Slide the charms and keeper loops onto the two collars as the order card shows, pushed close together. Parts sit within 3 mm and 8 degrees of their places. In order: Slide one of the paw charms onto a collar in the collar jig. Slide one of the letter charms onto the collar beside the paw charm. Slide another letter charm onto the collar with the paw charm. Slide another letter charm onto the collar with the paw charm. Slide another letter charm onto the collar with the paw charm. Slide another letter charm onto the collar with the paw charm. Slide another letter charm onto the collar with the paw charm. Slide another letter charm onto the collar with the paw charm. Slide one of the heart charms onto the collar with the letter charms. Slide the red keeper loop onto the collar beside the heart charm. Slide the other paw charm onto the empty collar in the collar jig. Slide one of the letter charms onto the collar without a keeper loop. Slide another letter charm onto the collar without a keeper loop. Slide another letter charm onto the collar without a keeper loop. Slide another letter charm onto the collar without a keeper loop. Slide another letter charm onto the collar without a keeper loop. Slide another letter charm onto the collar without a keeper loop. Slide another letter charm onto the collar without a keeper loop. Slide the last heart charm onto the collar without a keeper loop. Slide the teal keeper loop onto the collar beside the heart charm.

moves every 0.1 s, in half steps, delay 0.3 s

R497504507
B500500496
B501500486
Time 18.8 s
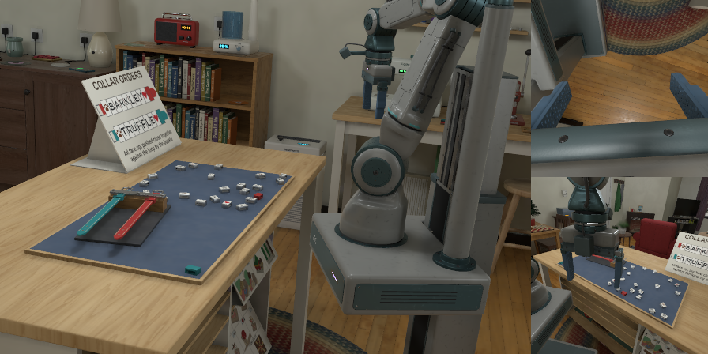C516 R575581695502600505487495599110e596507617

B501500471
B502500455
R497506507 B502500442
B503500432
R497504507 B503499423
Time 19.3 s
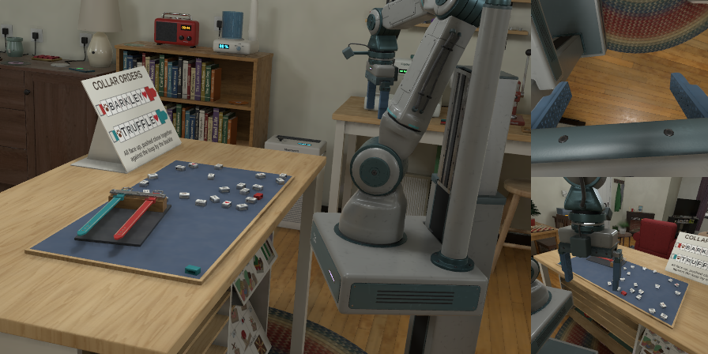C516 R579581695502600504493496600110e595507617

B503499418
B503498416
R499506506 B503498418
B503498422
R494488467 B502498429
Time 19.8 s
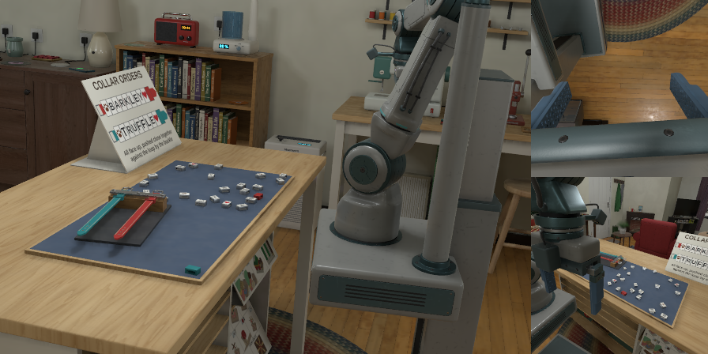C516 R597582694502600503519497598110e592507612

R490490465 B501498437
R490496490502500499500 B501499447
B501499459
B500499474
B500499488
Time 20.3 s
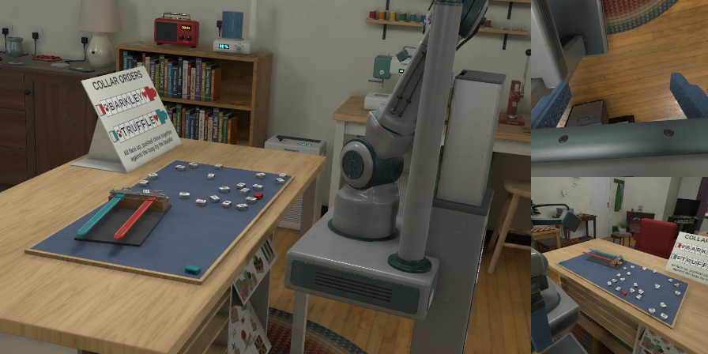C516 R611581685503600503541496591110e591509602

hold
R497502507
hold
hold
hold
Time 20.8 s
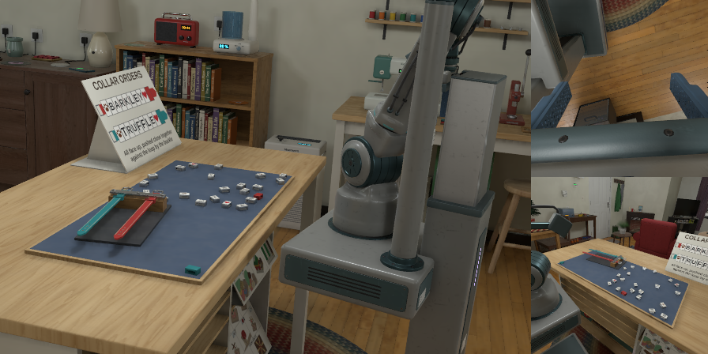C516 R616581685503600502547497588110e589509601

B500500500
R497494500e508498487
R497478500e508482487
R498460501e508468487
R497450502e510462486
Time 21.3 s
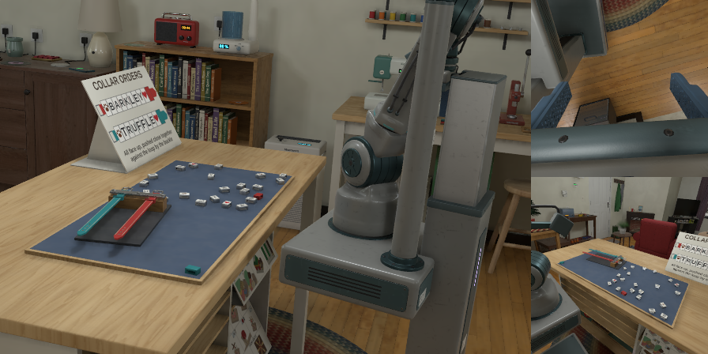C516 R616581685503600502546497589110e589509601

R497448502e510462486
R497452502e508462487
R498466501e509462489
R498484501e508474490
Re509490489
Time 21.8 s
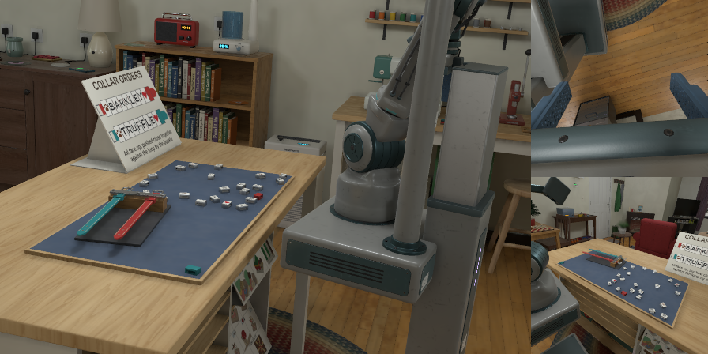C516 R616569685503600502546497589110e589498601

R496502501
hold
hold
hold
R459516504500502500460
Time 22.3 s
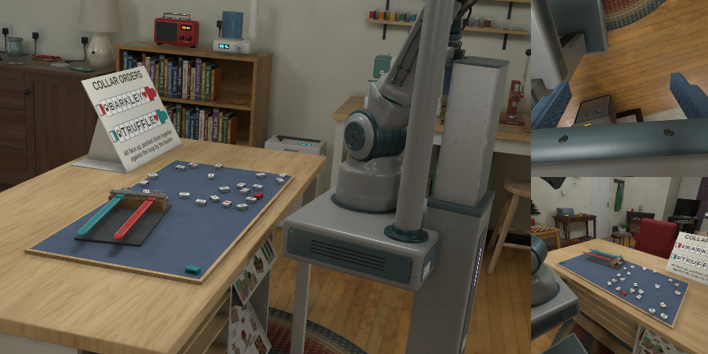C516 R616566685503600502546497589110e589494601

R417530507498506501460
R384542508498512501460
R376544508498518501468
R371546507500524503500
R369546508500526503500
R370548510500528503500
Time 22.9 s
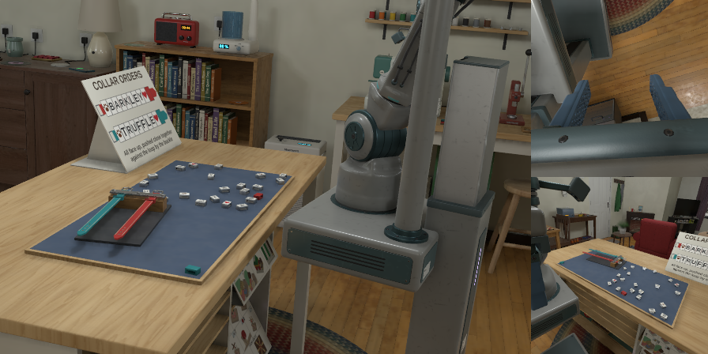C516 R602571685502600501550498587065e587493602

R370548510500528503500
R370548510500528503500
R370546510500526503500
R370546510501528502500
R372546512501528502500
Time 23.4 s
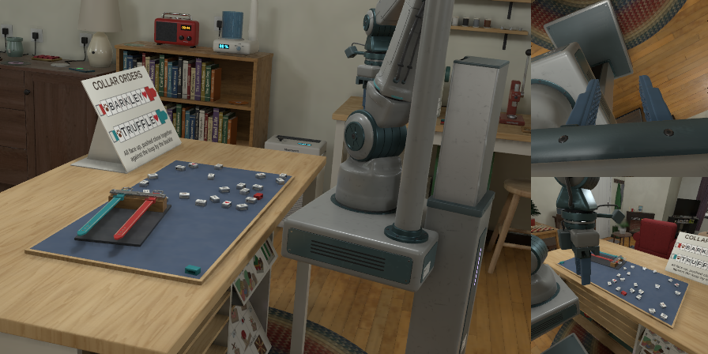C516 R567584687501600500570499572042e577489613

R372548512501528502500
R372548512501526502500
R369548511501526502500
R369546511501528502500
R370546513500528500500
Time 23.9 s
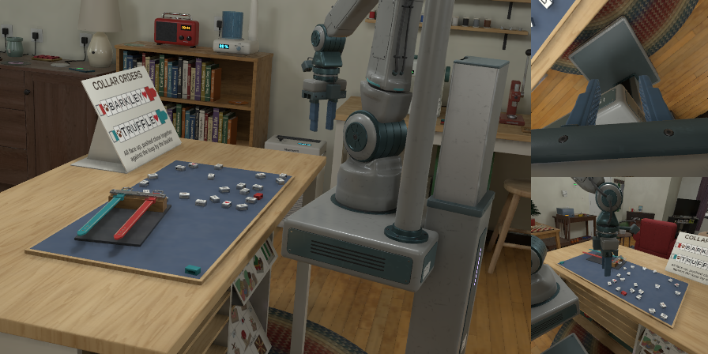C516 R539595689501600500583500556042e566486627

R370548513500528500500
R370548513501526502500
R369548511501526502500
R369546511501526502500
R369548511501528502500
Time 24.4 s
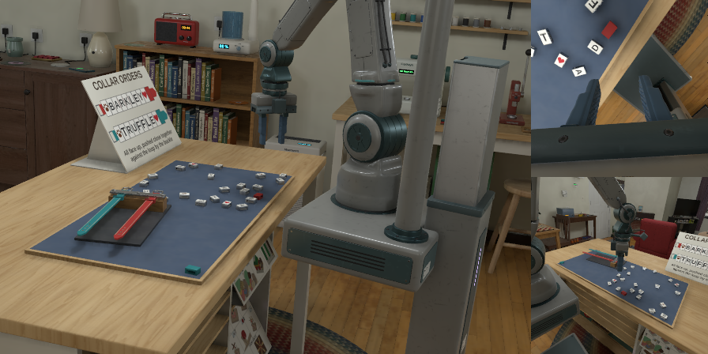C516 R507606691501600499594499535042e546490646

R369548511501524502500
R373546511503520500500
R390540511503512500500
R414532509501506502500
R451518507
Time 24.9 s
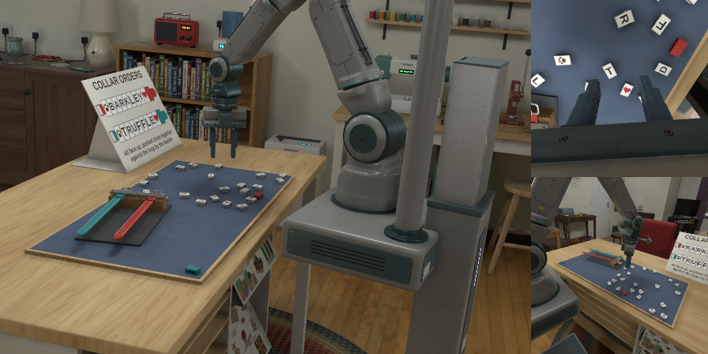C516 R475618693500600499599500513042e522501657

hold
hold
hold
hold
hold
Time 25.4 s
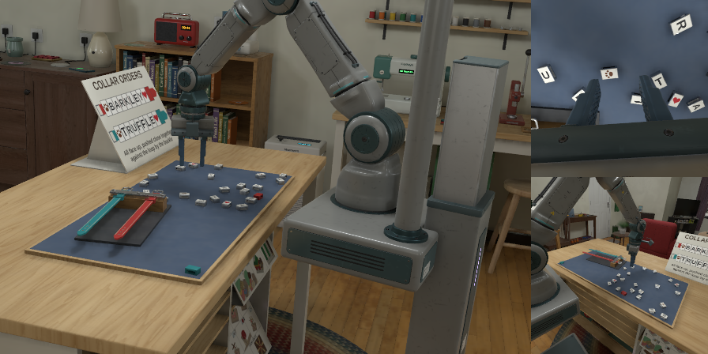C516 R458624694500600500600500507042e509510660

R497502502
R493504505
hold
hold
hold
R490538492500498500500
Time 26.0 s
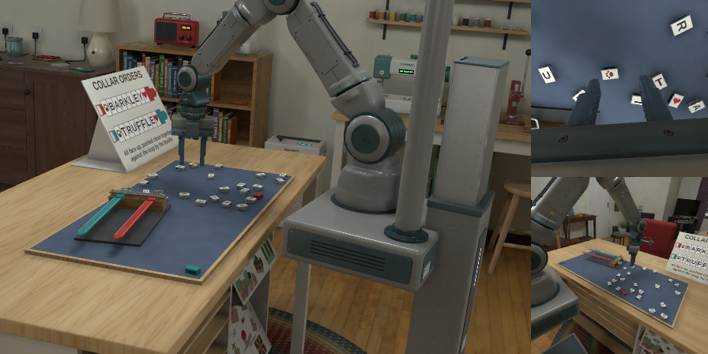C516 R458624694500600500600500507042e509510660

R480572482500496500500
R475586478
R479566483500496500500
R489538491
R493516497
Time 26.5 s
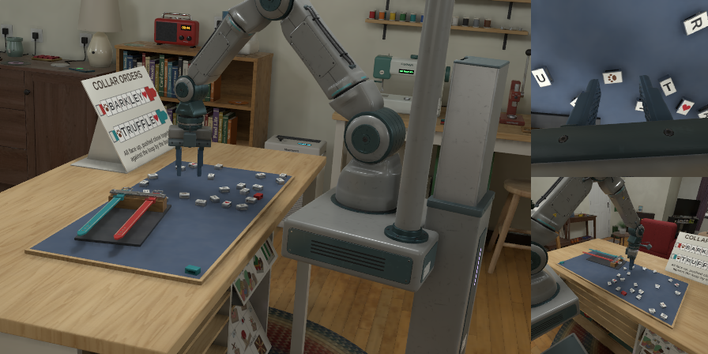C516 R455635691500600500600500508042e503515662

hold
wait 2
R498506504
R500510503
R498512501
R498512501
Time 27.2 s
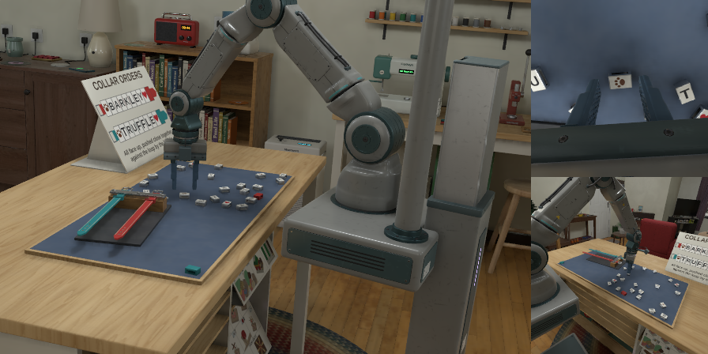C516 R454640690500600500600500510042e500518662

R497512502500498500500
R497512502
R497512502
R497514502
R497516502
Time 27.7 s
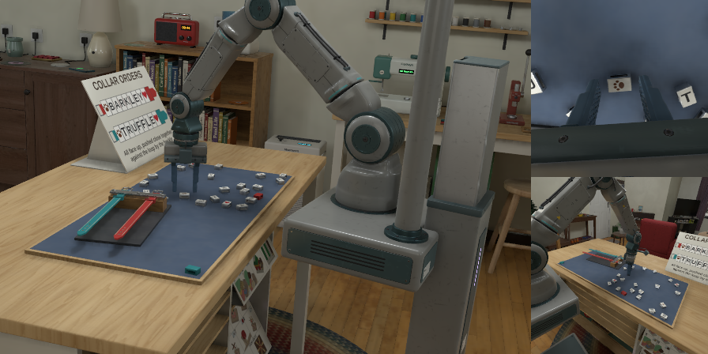C516 R454642690500600500599500510042e500519663

R497516502
R498516501
R498514501
R497514502
R496514501
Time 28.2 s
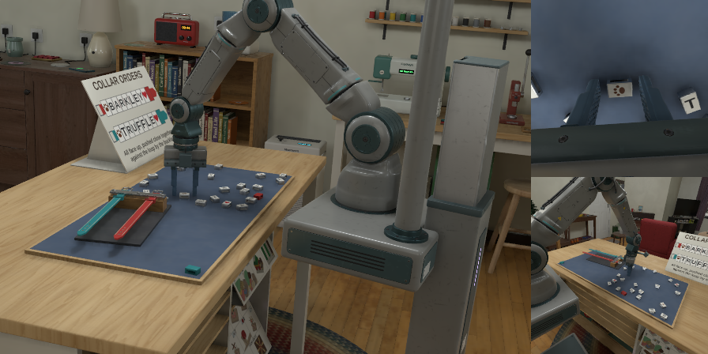C516 R454645690500600500599500511042e498521664

R498504501
hold
R497504502
hold
hold
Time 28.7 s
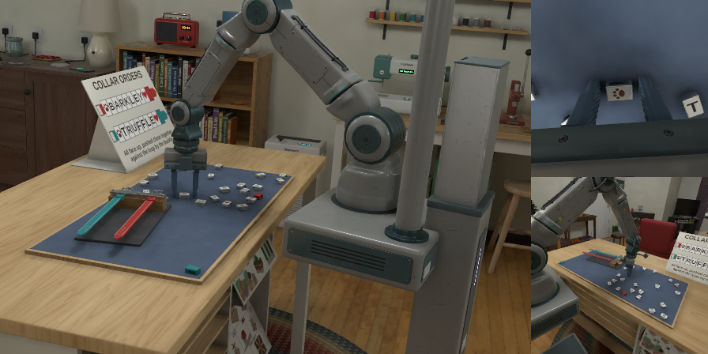C516 R454646690500600500599500511042e498521664

hold
R497504502500500500478
hold
hold
hold
hold
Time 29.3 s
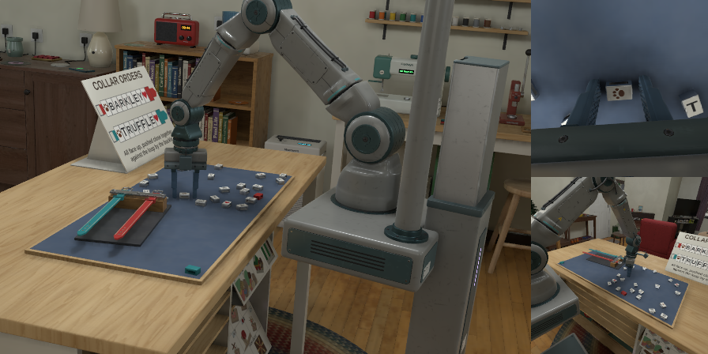C516 R454646690499600500599501511027e498522664

hold
R497504502500500497490
hold
R496482498500498500500
R494448492500496500500
R490426468500480500500
R483430434500456500500
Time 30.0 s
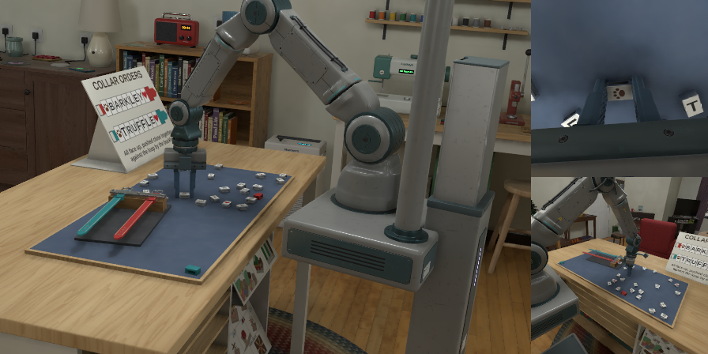C516 R454646690500600500599500511027e498522664

R474452403499430498500
R469472383499410498500
R467490372499400498500
R467498369499398498500
R466502370499400498500
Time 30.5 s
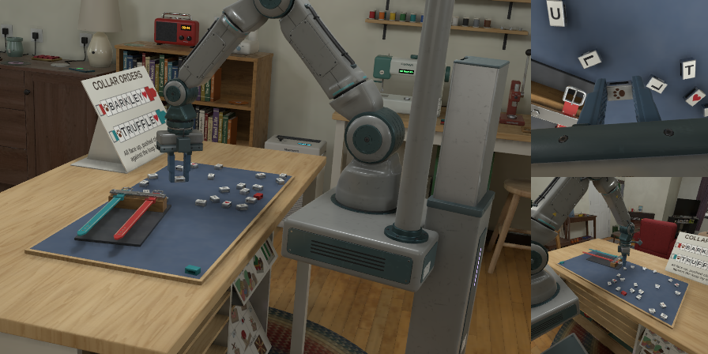C516 R450630675500600500589500545027e504512656

R466504370497400500500
R464504369498398501500
R464502369498398501500
R466502368500398500500
R466502370499400498500
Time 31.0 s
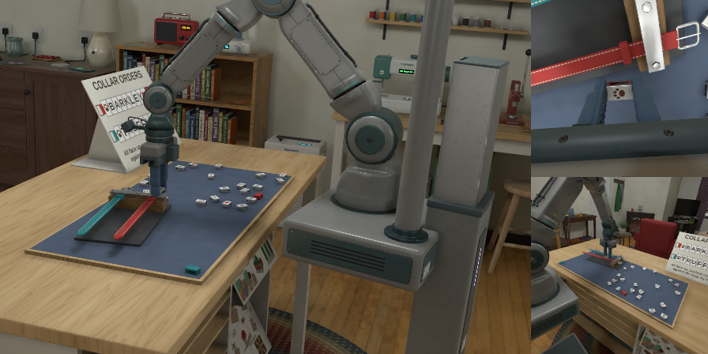C516 R443629642500600500521500598027e502511648

R464504369499400498500
R464504369499400498500
R466504368500398500500
R466504368500398500500e475526457
R470514380498414501500
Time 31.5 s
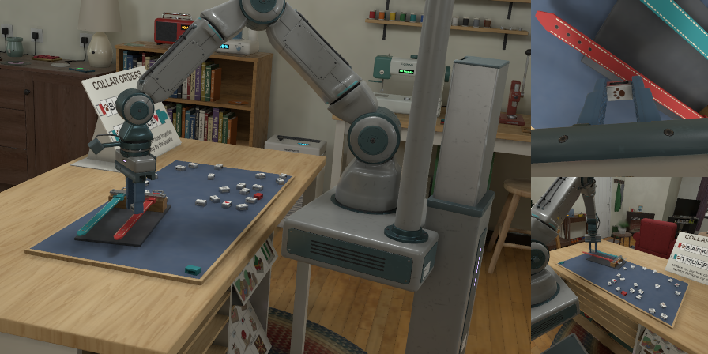C516 R434629609501600500437500578027e494517640

R473532399498436501500
R484540438498462501500
R492540481500482500500
R497528507
R499516508
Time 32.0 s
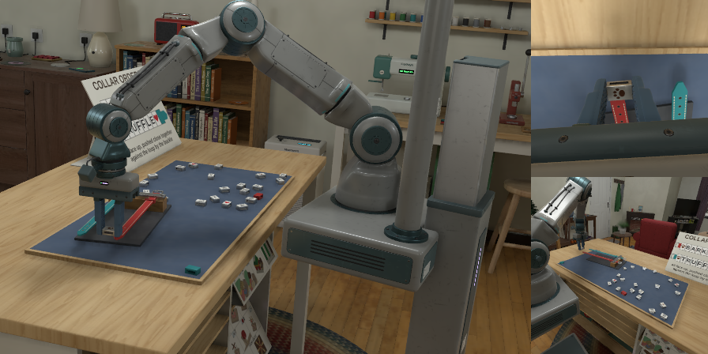C516 R428633579500600500401500516027e483530630

hold
hold
hold
R500502503
R501502504
R503502508
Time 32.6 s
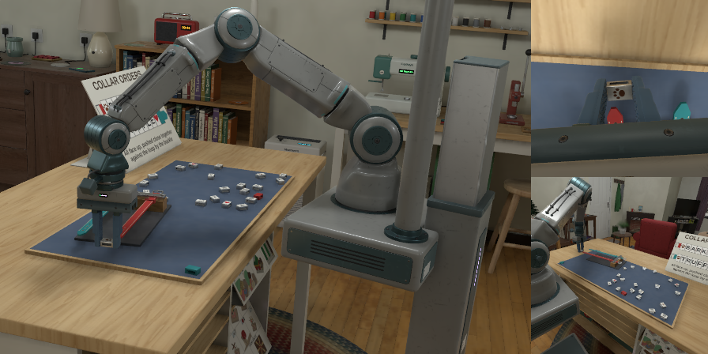C516 R427637579500600500401500512027e481533629

R504502509
R506502508
R505502507
R501500509
R500502510
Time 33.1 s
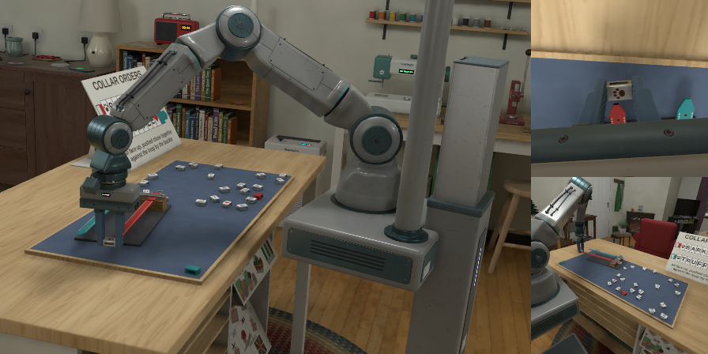C516 R429637581500600500401500512027e481532630

R499502513
R500504510
R498502511
R498502511
R499502513
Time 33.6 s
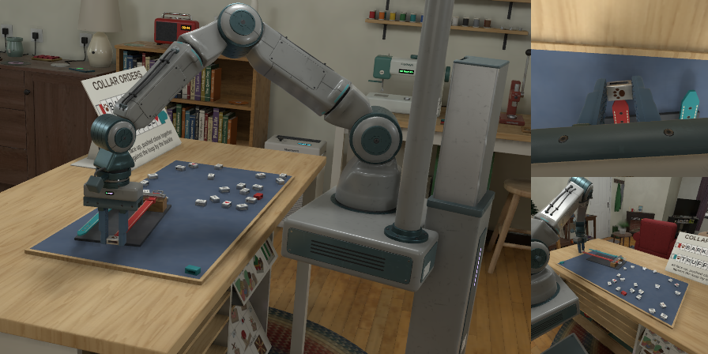C516 R430637583500600500401500513027e482531631

R499502513
R498502511
R498502511
R497504510500498500500
hold
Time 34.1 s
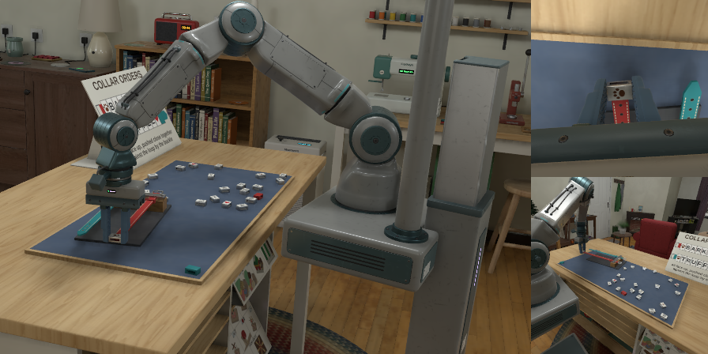C516 R430637586500600500401500513027e483530633

R497502502
hold
hold
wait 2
R496502498
hold
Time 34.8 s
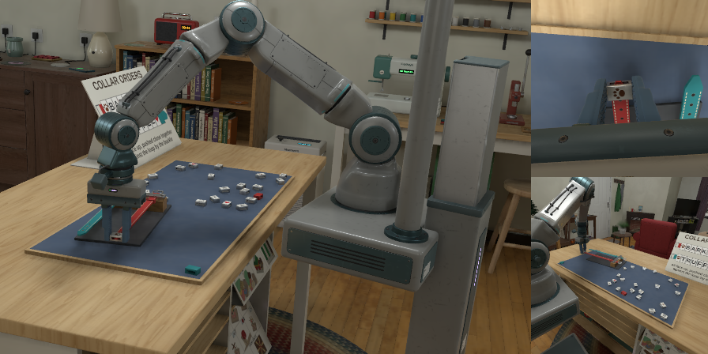C516 R430637587500600500401500512027e483530634

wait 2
R498502526
R502502548
R501502550
R500502532499500498511
R498502514
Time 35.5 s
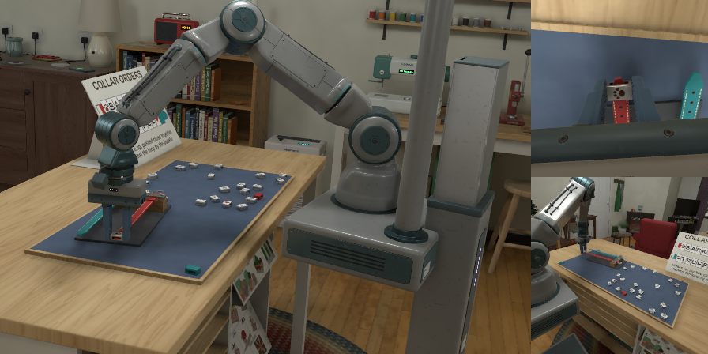C516 R431637591500600500401500512027e484529636

hold
hold
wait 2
R500458510500504500500
R505416521500510500500
R521406544501526502500
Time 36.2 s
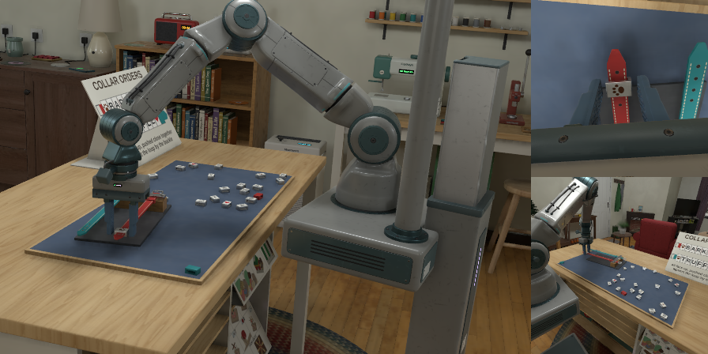C516 R431637595500600500401500512038e485528639

R537436567500546500504
R552468595500576500500
R562488613500598500500
R569500620500612500500
R568504621499616498500
